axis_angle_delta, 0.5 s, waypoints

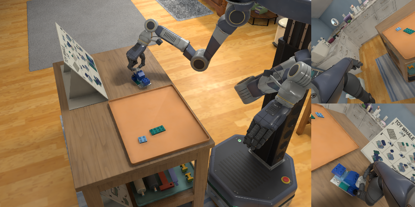R 450 -505 64, 2 -1 -100, 100 6 2, 8, tips 18 31 106, 18 62 108, 7 45 63, -10 43 56, -22 41 51. L 381 238 180, 0 0 -100, -100 0 0, 96, tips 15 12 123, 21 -106 124, 4 -106 125, -13 -107 122, -28 -104 102. Camera 1009 638 920, -38 -66 -65, -84 53 -5

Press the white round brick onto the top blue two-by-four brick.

right position: 0.0 0.0 -1.5; rotation: 0.29 -0.96 -0.05 1.8; gripper: 0.0; thumb: 0.0 0.5 -0.1; index: 0.1 -0.7 -0.3; middle: 0.0 0.0 0.1; ring: 0.0 0.0 0.0; little: 0.1 0.0 0.0
left position: 0.0 0.0 0.0; rotation: 0.83 0.47 0.30 0.2; thumb: 0.0 0.0 0.0
